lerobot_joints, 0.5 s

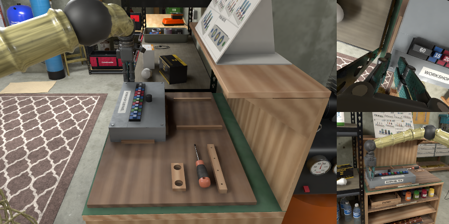R joints 107 0 69 73 -67 -76 -91, 790 228 112, 0 0 -100, -37 -93 0, 21. Torso joints 644. Camera 472 -842 558, 38 77 -50, 90 -44 1
{"j1.pos": 106.5, "j2.pos": 0.1, "j3.pos": 68.9, "j4.pos": 72.7, "j5.pos": -67.3, "j6.pos": -76.0, "j7.pos": -91.5, "grip.pos": 18, "t1.pos": 643.8}

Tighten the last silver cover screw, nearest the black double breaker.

{"j1.pos": 106.0, "j2.pos": 0.0, "j3.pos": 68.7, "j4.pos": 72.8, "j5.pos": -67.7, "j6.pos": -75.5, "j7.pos": -94.6, "grip.pos": 18, "t1.pos": 643.8}
